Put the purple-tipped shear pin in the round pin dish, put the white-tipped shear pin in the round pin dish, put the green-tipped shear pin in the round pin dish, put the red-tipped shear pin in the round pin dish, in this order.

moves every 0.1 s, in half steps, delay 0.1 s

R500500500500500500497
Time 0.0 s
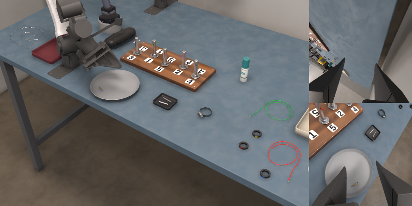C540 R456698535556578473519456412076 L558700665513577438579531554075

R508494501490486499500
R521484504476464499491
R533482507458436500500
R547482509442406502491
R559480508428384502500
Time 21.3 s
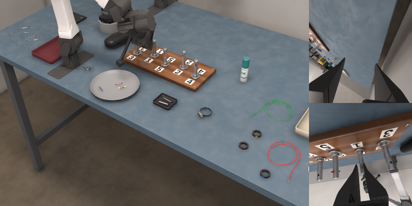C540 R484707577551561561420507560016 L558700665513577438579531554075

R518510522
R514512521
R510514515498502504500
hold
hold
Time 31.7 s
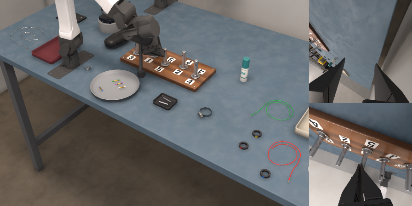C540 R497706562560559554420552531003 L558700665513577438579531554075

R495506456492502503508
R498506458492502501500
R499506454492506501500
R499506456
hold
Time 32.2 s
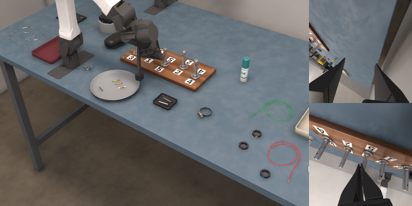C540 R495707557560560553420552531004 L558700665513577438579531554075

hold
hold
R494494483499508506500
R481488474501516512500
R462490460506528519500
R440494446509540527500
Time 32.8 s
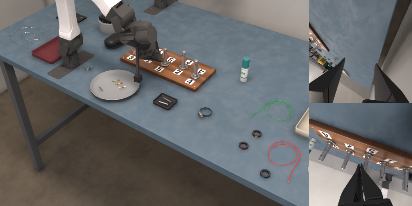C540 R495707555560561551420551533004 L558700665513577438579531554075

R419502442514548533500
R406510444516552537500
R398518446518554538500
R390526449520556540500
R386530450523558542500
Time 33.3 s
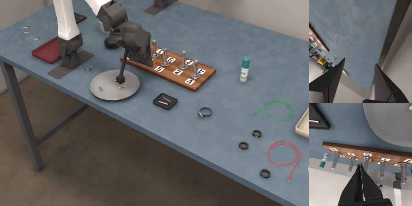C540 R484707545563566541425538554004 L558700665513577438579531554075

R388528449522560540500
R394524447520560536500
R398526448517560532500
R401536454519556532500
R403548456519554530500
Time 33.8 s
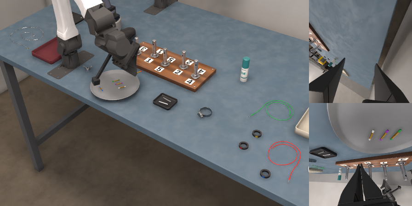C540 R469711535562573529440520578004 L558700665513577438579531554075

R415554457517548524500
R427560457512540519500
R442564466507528513500
R457564474503516510500
R472554485501508508500
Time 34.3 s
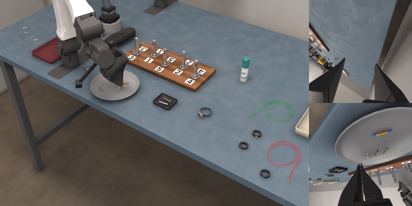C540 R457718528560578520459508591004 L558700665513577438579531554075

R481540492
R489528495
R491520495
hold
hold
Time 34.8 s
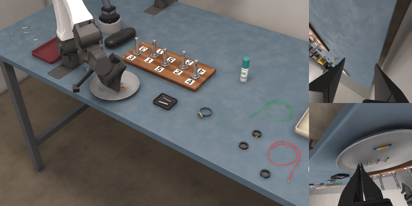C540 R455722528559578520461507592004 L558700665513577438579531554075

R491512495498500502512
R492514497
hold
hold
hold
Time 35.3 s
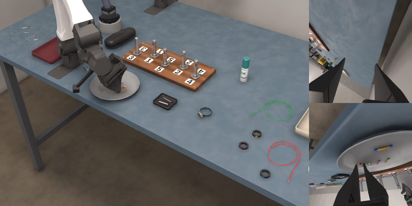C540 R455723527559578519461507592016 L558700665513577438579531554075

hold
R492482501502502502500
R492452503504504500540
R495422507509514493540
R497390508514526484531
R496366500513538474500
R490362499513546470500
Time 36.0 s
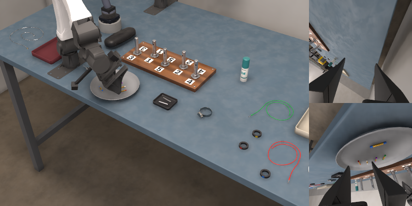C540 R454718528559578519463505593060 L558700665513577438579531554075

R482380498513544470500
R477402494511538475500
R479426492508528481500
R485446492504520485500
R491462495
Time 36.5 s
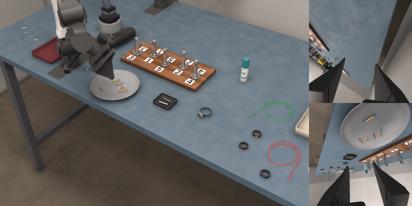C540 R450700525572569506485508599060 L558700665513577438579531554075

hold
hold
hold
hold
hold
